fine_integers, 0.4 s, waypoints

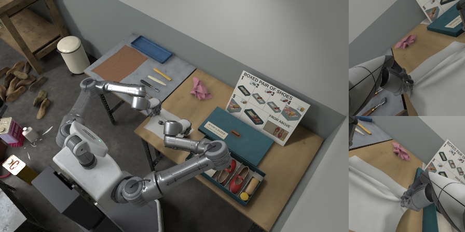R 576 -107 65, 0 0 -100, 100 -5 0, 0, tips 17 40 135, 24 53 135, 6 53 136, -11 52 132. L 587 109 66, 1 0 -100, -100 4 -1, 0, tips 17 -41 135, 26 -52 135, 5 -52 134, -11 -52 132. Base. Camera -52 -624 1493, 40 37 -84, 62 -78 -4
57591,-10674,6476,-22771,-21619,8,0,1670,4008,13543,2382,5335,13540,627,5331,13589,-1099,5159,13156,58708,10871,6621,-21701,22645,-39,0,1690,-4096,13486,2599,-5229,13515,530,-5175,13427,-1111,-5175,13158,0,0,0

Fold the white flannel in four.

58256,-10680,14134,-22762,-21627,53,0,2168,7600,11846,2048,3532,12749,561,4330,13032,-1100,5231,13155,59389,10804,14272,-21697,22656,-5,0,2143,-7485,11927,2009,-3546,12729,550,-4524,13091,-1112,-5246,13156,-4,3,4
